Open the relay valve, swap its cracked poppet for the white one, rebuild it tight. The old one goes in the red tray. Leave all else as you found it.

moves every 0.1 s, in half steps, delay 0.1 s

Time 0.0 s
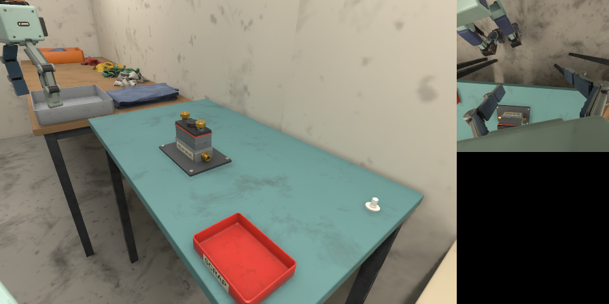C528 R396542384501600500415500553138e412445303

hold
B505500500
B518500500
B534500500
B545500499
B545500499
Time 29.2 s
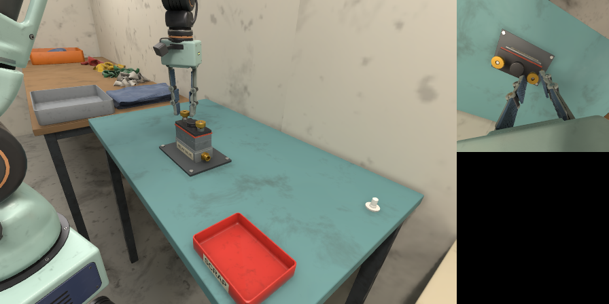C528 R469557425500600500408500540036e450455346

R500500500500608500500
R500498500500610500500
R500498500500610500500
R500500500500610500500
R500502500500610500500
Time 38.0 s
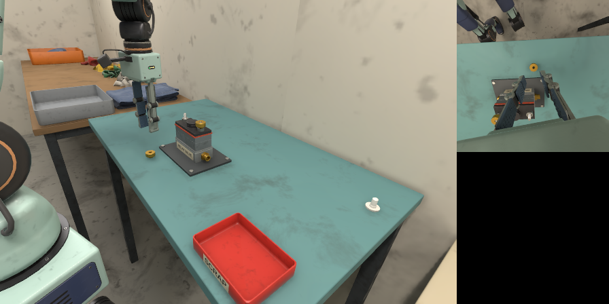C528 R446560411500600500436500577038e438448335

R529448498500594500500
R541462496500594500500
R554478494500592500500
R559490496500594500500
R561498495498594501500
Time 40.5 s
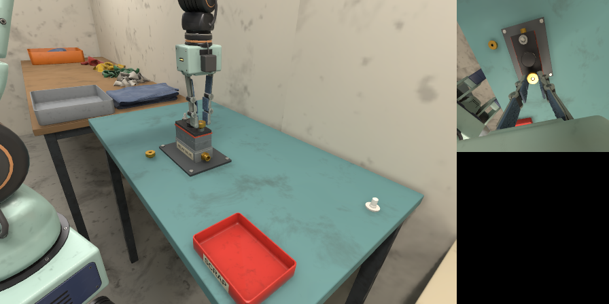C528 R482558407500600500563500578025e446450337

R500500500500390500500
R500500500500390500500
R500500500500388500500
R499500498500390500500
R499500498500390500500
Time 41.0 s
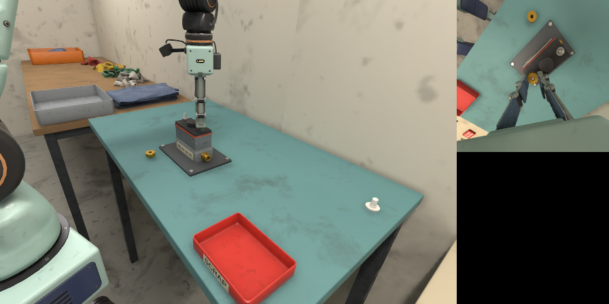C528 R482558407500600500465500594025e449451336

R499500498500388500500
R499500498500390500500e518502491
R499500498500390500500
R499500498500390500500
R499500498500390500500
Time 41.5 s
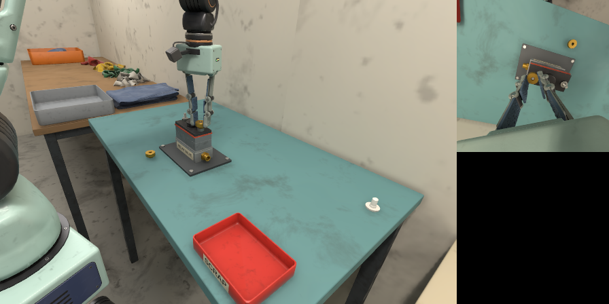C528 R482558407500600500401500516025e453451334

R499500498500390500500
R499500498500390500500
R499500498500390500500
R499500498500390500500
R499500498500388500500e523506488
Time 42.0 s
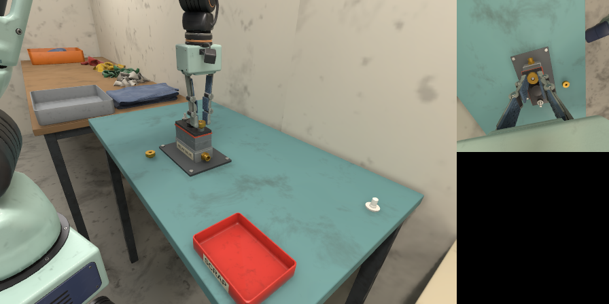C528 R482558407500600499445500416025e457452332

R499500498500390500500
R499500498500390500500
R499500498500390500500
R499500498501390502500
R499500498501390502500
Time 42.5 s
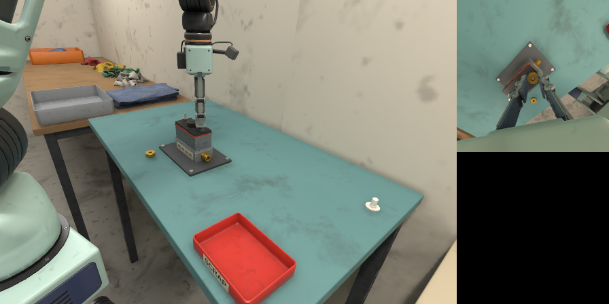C528 R482558407501600500535499406025e463454329

R500500500500398500500
R500500500500436500500e524510490
R500500500500476500500
hold
hold
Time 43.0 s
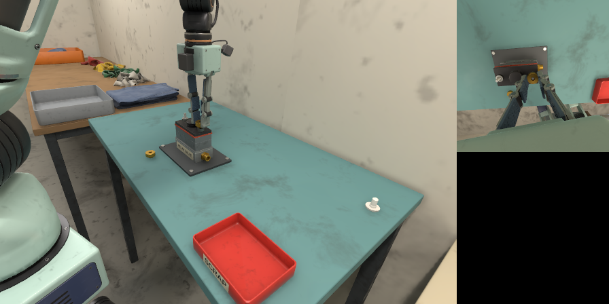C528 R482558407501600500575499434025e468456327

R500500500500510500510
R500500500500524500500
R500500500500558500500
R500500500500592500500
R500500500500606500500
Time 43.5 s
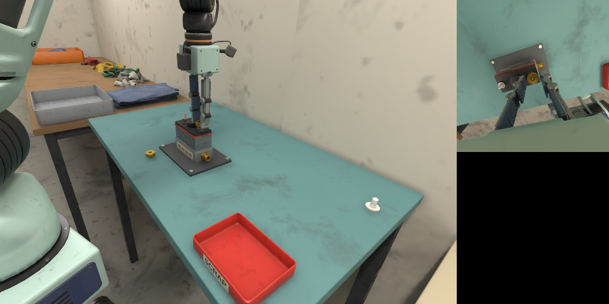C528 R482558407501600499541499409035e464454329

R500498500500608500500
R500500500500610500500
R500500500500610500500
R498500501500610500500
R500500500500610500500
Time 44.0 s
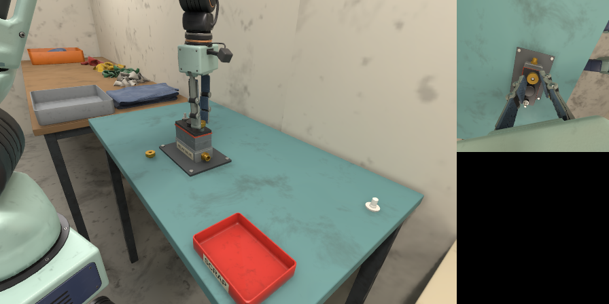C528 R482558407500600500442500419035e457452332

R500500500500608500500
R500500500500608500500
R500500500500608500500
R500500500500610500500e491498505
R500500500500610500500
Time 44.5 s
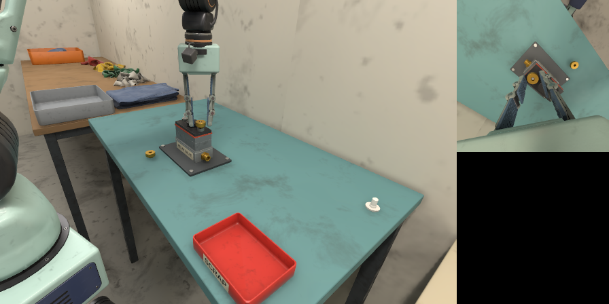C528 R482558407500600500400500509035e452451334

R500500500500608500500
R500500500500610500500
R500500500500612500500
R500500500500610500500
R500500500500608500500
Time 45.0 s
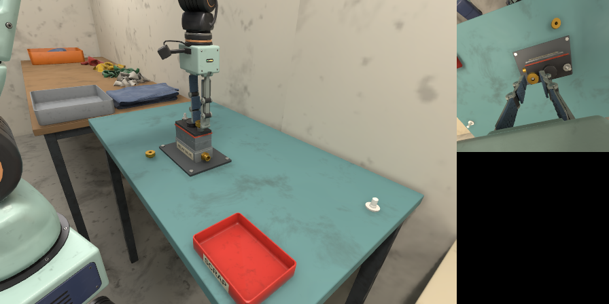C528 R482558407500600500457500590035e449451336

R500500500500610500500
R500500500500610500500
R500500500500610500500
R500500500500612500500
R500500500500608500500
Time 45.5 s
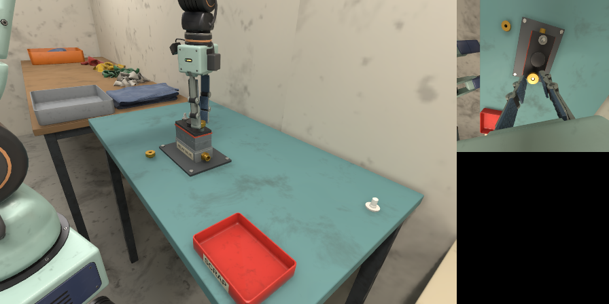C528 R482558407500600500565500576035e445450338

R500500500500608500500
R500500500500610500500e496498502
R500500500500604500500
R502500499500564500500
R500500500500522500500
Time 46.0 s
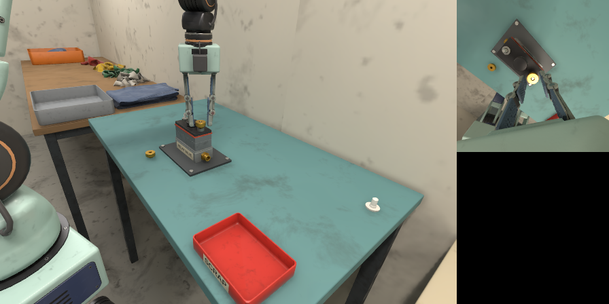C528 R482558407500600500600500506035e444450339

hold
hold
R500500500500490500486
R500500500500476500500
R500500500500442500500
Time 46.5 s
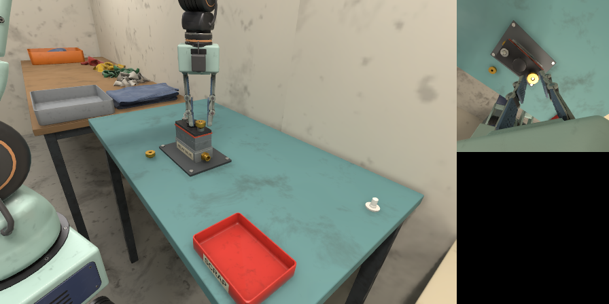C528 R482558407500600500599500514030e444450339

R499500498500408500500
R499500498500394500500
R499500498500390500500
R500500500500390500494
R500500500500388500500
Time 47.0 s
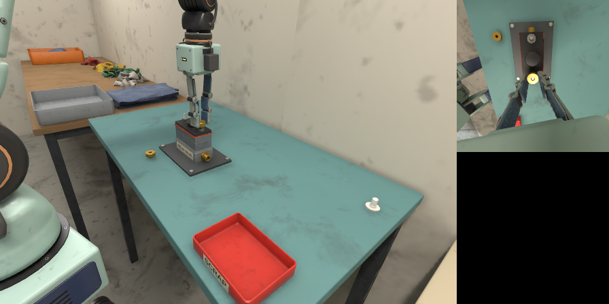C528 R482558407500600500545500589026e446450337

R500500500500390500500
R499500498500390500500
R499500498500390500500
R499500498500390500500
R500500500500390500500
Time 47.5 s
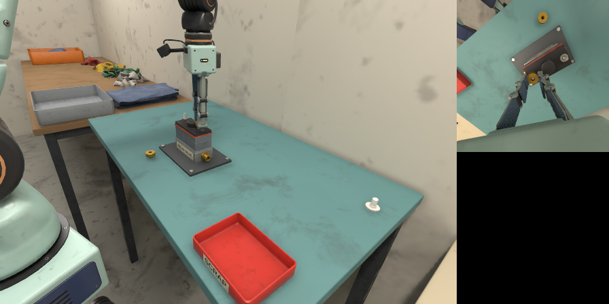C528 R482558407500600500446500584026e449450336

R500500500500390500500e519504492
R500500500500390500500
R500500500500388500500
R500500500500390500500
R499500498500390500500
